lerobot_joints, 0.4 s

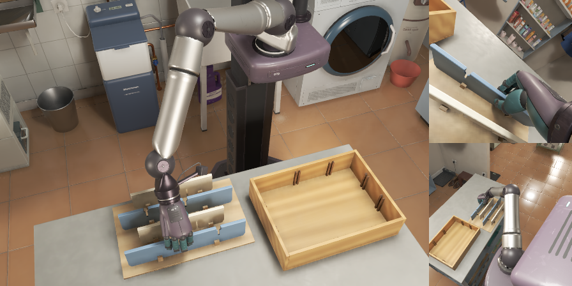R joints 66 71 19 65 29 29 -85, 506 -464 68, 0 0 -100, 100 -2 0, 5, tips 15 36 124, 21 55 126, 4 57 125, -13 55 122, -28 58 109. Torso joints 842. Base. Camera 1086 -565 1106, -63 22 -74, 35 94 -3
{"j1.pos": 65.5, "j2.pos": 71.0, "j3.pos": 19.2, "j4.pos": 64.8, "j5.pos": 29.3, "j6.pos": 29.1, "j7.pos": -84.9, "grip.pos": 5, "thumb_x.pos": 15.2, "thumb_y.pos": 35.7, "thumb_z.pos": 124.4, "index_x.pos": 21.3, "index_y.pos": 54.9, "index_z.pos": 126.0, "middle_x.pos": 4.1, "middle_y.pos": 56.8, "middle_z.pos": 125.5, "ring_x.pos": -12.5, "ring_y.pos": 55.5, "ring_z.pos": 122.0, "little_x.pos": -27.9, "little_y.pos": 58.1, "little_z.pos": 109.4, "t1.pos": 841.7, "forward.pos": 0.0, "left.pos": 0.0, "turn_left.pos": 0.0}

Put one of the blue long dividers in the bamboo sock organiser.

{"j1.pos": 65.5, "j2.pos": 71.1, "j3.pos": 19.1, "j4.pos": 64.8, "j5.pos": 29.3, "j6.pos": 29.1, "j7.pos": -84.9, "grip.pos": 0, "thumb_x.pos": 15.2, "thumb_y.pos": 43.5, "thumb_z.pos": 122.8, "index_x.pos": 20.5, "index_y.pos": 48.3, "index_z.pos": 124.5, "middle_x.pos": 4.1, "middle_y.pos": 53.6, "middle_z.pos": 124.6, "ring_x.pos": -12.5, "ring_y.pos": 47.5, "ring_z.pos": 122.1, "little_x.pos": -28.0, "little_y.pos": 50.1, "little_z.pos": 109.5, "t1.pos": 841.7, "forward.pos": 0.0, "left.pos": 0.0, "turn_left.pos": 0.0}
